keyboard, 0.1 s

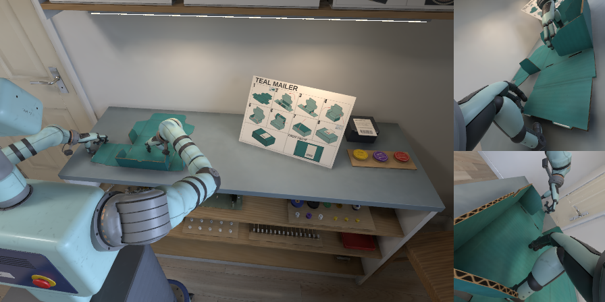R -313 807 803, 3 98 17, -95 -2 30, 81, tips 14 -8 102, 18 84 105, 3 90 105. L -585 810 837, 17 97 15, -72 23 -66, 30, tips 13 -10 91, 13 -69 92, 5 -36 63. Base. Camera 820, -1 71 71, 100 1 0

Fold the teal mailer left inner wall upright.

R> x12 L> d4 f1 s1
